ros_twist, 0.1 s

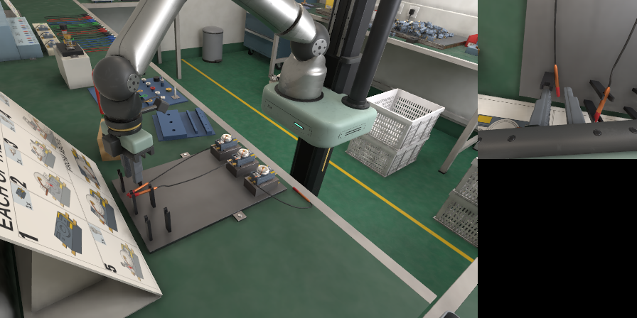R 641 98 60, 0 0 -100, -28 96 0, 18. Base. Camera 772 632 503, -50 -63 -60, -82 57 8

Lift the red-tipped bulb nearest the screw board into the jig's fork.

twist: {linear: {x: 0.001, y: -0.002, z: -0.100}, angular: {x: 0.00, y: 0.00, z: 0.00}}
gripper: {position: 0.018}
cmd_vel: {linear: {x: 0.000, y: 0.000}, angular: {z: 0.00}}
